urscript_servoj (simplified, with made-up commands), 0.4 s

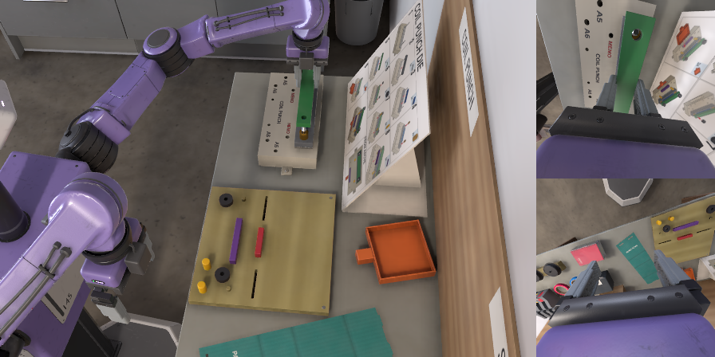R joints 159 29 71 89 97 138 -172, 346 -100 354, 0 1 -100, 1 100 1, 94. L joints 123 73 72 65 -37 -134 -43, 482 595 124, 0 0 -100, 99 11 0, 32. Torso joints 726. Base. Camera 677 -423 1148, -18 56 -81, 97 23 -6
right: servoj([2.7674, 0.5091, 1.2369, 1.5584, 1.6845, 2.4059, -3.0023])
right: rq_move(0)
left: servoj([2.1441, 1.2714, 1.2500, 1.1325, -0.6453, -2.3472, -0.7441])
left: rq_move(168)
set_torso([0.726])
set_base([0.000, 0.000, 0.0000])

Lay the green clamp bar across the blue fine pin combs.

right: servoj([2.7678, 0.5098, 1.2368, 1.5593, 1.6845, 2.4063, -3.0024])
left: servoj([2.1386, 1.2766, 1.2494, 1.1345, -0.6590, -2.3339, -0.7568])
left: rq_move(255)
set_base([0.000, 0.000, 0.0002])
